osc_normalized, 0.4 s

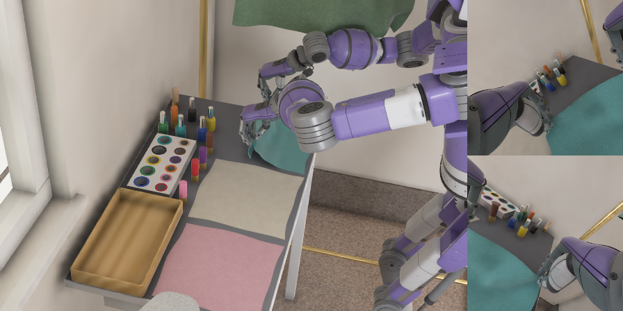R 522 -226 70, 9 0 -100, 100 1 9, 0, tips 15 34 124, 22 49 125, 4 47 126, -13 47 121. L 520 -26 70, 10 0 -100, -100 -1 -10, 0, tips 18 -37 124, 22 -50 126, 4 -45 124, -13 -47 122. Base. Camera 205 1520 1281, 18 -76 -63, -96 -26 4

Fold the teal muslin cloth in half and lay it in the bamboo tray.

[0.022, -0.001, -0.017, 0.000, -0.007, 0.000, 1.00, 0.000, 0.000, 0.000, 0.000, 0.000, 0.000, 0.000, 0.000, 0.000, 0.000, 0.000, 0.000, 0.024, 0.002, -0.019, 0.001, -0.010, 0.000, 1.00, 0.000, 0.000, 0.000, 0.000, 0.000, 0.000, 0.000, 0.000, 0.000, 0.000, 0.000, 0.000, 0.000, 0.000, 0.000]
